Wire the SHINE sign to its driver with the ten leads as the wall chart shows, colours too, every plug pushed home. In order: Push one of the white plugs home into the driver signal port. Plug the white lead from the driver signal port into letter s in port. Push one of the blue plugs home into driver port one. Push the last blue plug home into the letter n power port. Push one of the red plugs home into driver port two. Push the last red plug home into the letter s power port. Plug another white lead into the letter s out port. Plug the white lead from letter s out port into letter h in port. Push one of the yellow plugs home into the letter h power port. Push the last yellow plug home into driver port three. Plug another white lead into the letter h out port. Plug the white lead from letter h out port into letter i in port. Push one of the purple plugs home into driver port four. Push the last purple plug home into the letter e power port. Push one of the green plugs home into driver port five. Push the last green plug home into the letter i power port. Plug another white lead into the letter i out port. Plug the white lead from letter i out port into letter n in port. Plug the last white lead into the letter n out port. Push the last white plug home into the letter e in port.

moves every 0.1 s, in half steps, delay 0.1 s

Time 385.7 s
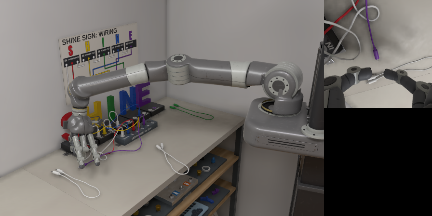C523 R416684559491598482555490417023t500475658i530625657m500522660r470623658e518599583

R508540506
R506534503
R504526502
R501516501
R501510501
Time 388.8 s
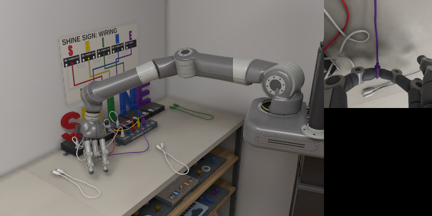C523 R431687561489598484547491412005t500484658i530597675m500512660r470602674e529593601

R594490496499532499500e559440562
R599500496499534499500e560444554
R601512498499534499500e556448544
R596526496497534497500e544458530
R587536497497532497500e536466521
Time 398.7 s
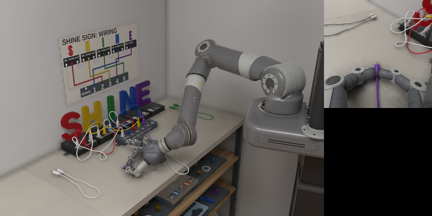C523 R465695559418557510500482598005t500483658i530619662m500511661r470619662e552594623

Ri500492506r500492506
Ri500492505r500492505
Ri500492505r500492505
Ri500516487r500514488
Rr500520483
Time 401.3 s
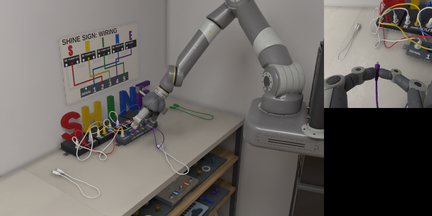C523 R472663588441577476520543588005t500483659i530626655m500511661r470626655e578535612

R507476556470502479500e461468449
R511480560469502474500e468494477
R513484559467504473500e477516505
R514486560467504473500e485534525
R514486566465506470500e488552541
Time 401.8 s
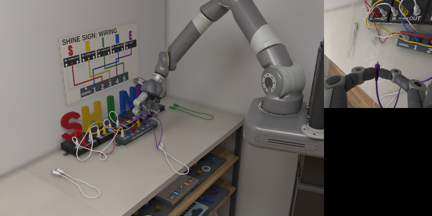C523 R475657604457578454535561571005t500483659i530626655m500511661r470626655e571535608

R515488573462508467500e484568550
R515490576461508466500e475578547
R515492573462510464500
R515494570465514464500
R517496569465516464500
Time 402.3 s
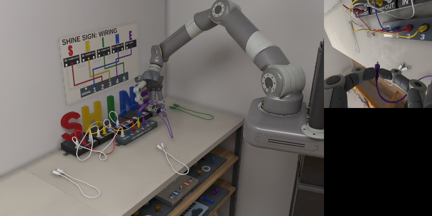C523 R480653623475569432563565543005t500483659i530626655m500511661r470626655e564554619

R517498569466520463500
R518502567468526462500
R521502565471528462500
R524504568471534459500
R527508581472548452500
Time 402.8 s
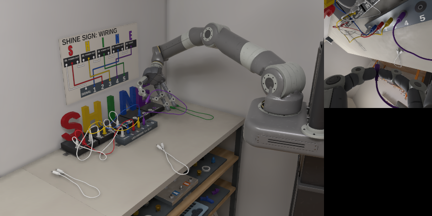C523 R485652643479555420590543506005t500483659i530626655m500511661r470626655e558580625

R531512591477562448500
R527512592485568451500
R520514590495568456500
R513518588503568462500
R509520587511566468500e531424501
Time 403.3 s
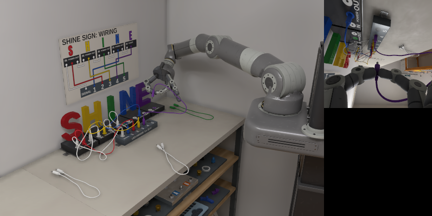C523 R491655667457561434584500446005t500483659i530626655m500511661r470626655e565585630

R507522585517564471500e520416490
R503530581522564474500e489410470
R503538578528566477500e456412451
R505546574525550483500e456464467
R505558568
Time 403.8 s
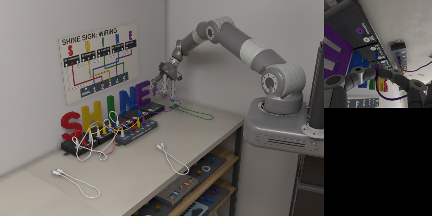C523 R492664690446581474542499409005t500483659i530626655m500511661r470626655e561568623

R503572565506506497500
R498572548
R492558521
R495536507
hold
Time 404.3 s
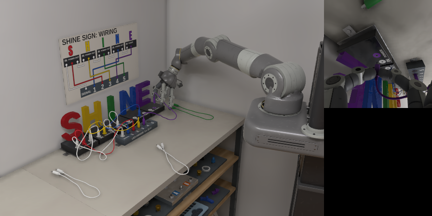C523 R491679700447582477540500408005t500483659i530626655m500511661r470626655e562591629

hold
hold
hold
hold
hold
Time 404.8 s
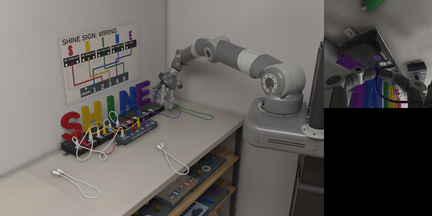C523 R491680700447582478540501408005t500483659i530626655m500511661r470626655e562590629

hold
hold
hold
R500500500
hold
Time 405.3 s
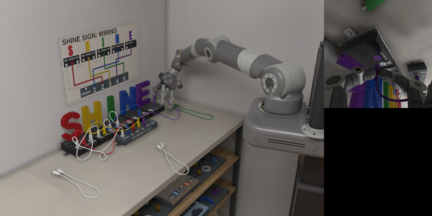C523 R491680700447582478540501408005t500483659i530626655m500511661r470626655e562590629

hold
hold
hold
hold
hold
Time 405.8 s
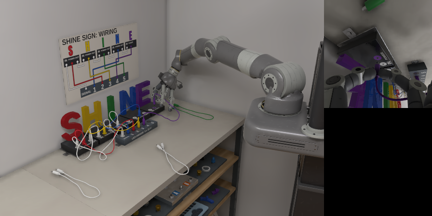C523 R491680700447582478540501408005t500483659i530626655m500511661r470626655e562591629

R500506500501500501500
R500514500504500502500
R500514500
R497510500
R500510500
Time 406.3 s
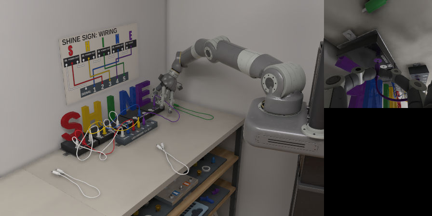C523 R491683701446582479540503408005t500483659i530626655m500511661r470626655e562591629

R500510500
R500510500
R500512500
R500514500
R500516500
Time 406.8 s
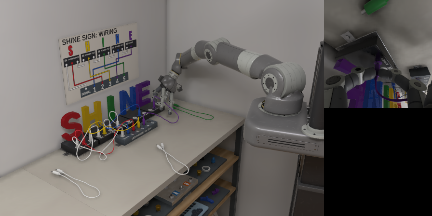C523 R491684701446582479540503408005t500483659i530626655m500511661r470626655e562593629

hold
hold
R501510499
R501508499
R500508500500500500500
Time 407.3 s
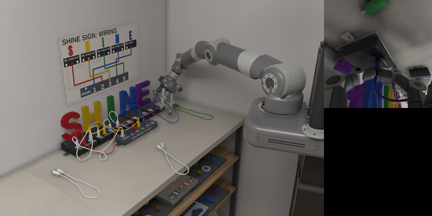C523 R491684701446581479540503408005t500483659i530626655m500511661r470626655e562593629

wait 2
Rt500514492m500478486
R500506500t500500499m500499500
R500504500t500498500m500501500
Rt500497500m500503500
R499500499t500496500m500504500
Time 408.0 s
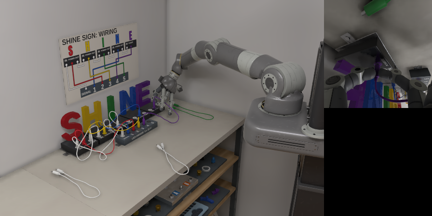C523 R491685701446581479540503408007t500482659i530626655m500512661r470626655e562593629

R499496499500502497500t500493500m500509500
R497492497503508486500t500496499i500499501m500507499r500499501
R496488498507512472500t500499499
R493480498509514465500
R494480497510516464500i500499501r500499501
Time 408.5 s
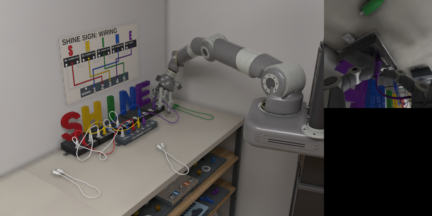C523 R491683700456589485534501406019t500477658i530626656m500519660r470626656e558588626

R494482497510516464500
R493484498507514466500
R496492498505508479500
hold
hold
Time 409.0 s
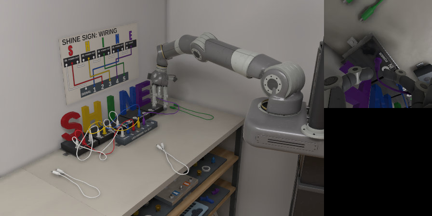C523 R490680700479598496523500403019t500478658i530625657m500520660r470625657e546585618

hold
hold
hold
hold
R500500497
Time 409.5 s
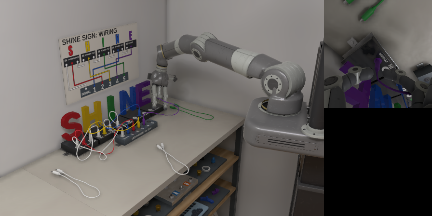C523 R490680700479598496523501403019t500478658i530625657m500520660r470625657e546585618

hold
hold
hold
hold
R500500503499502499500t500504500m500496500
R500498503t500505500m500495500
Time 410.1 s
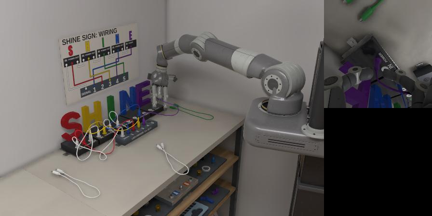C523 R490680700479598496523500403019t500478658i530625657m500520660r470625657e547586618

R500500503t500505500
Rt500504500m500495500
R500504500t500504500m500495500
R500506500t500504500m500495500
R500512497t500504499m500495500
